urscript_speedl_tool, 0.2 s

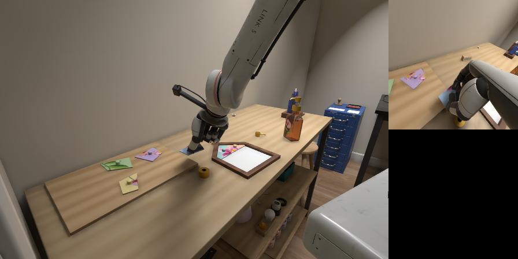R -11 314 626, -36 93 8, 22 0 98, 2, tips 25 48 155, 26 80 157, 9 63 95, -14 59 85, -30 57 77. Base. Camera 387, 0 36 93, 100 1 0

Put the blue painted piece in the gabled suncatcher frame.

speedl(in_tool([-0.239, 0.119, -0.091, -0.07, 0.02, 0.18]), a=5)
rq_move(255)
set_thumb([0.000, 0.000, 0.000])
set_index([0.000, 0.000, 0.000])
set_middle([0.000, 0.000, 0.000])
set_ring([0.000, 0.000, 0.000])
set_little([0.000, 0.000, 0.000])
set_base([0.000, 0.000, 0.00])
